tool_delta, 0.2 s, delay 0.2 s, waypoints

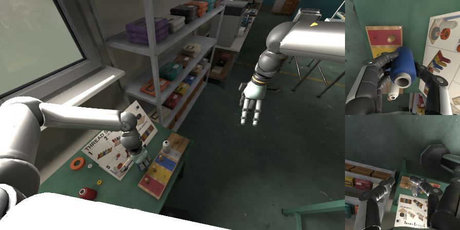R 335 426 424, 1 100 3, -16 3 -99, 34, tips 0 -27 145, 23 103 129, 0 25 147, -23 102 130. L -165 674 259, 0 100 -1, -83 0 56, 40, tips 0 31 145, 23 -17 147, 0 -28 146, -23 -15 146. Base. Camera 1647, 0 75 66, 100 0 0

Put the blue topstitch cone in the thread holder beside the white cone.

R500500500500500500501t500500500i500499500m500500500r500501499 L462488499500500497486t500484496i500509497m500508498r500508497 B500500500
